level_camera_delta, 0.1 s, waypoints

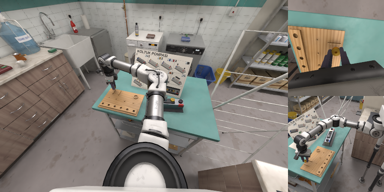R -236 518 553, 0 100 0, -5 0 100, 24. Camera 1461, 0 75 66, 100 0 0

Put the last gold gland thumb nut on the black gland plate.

R530488488499480500476
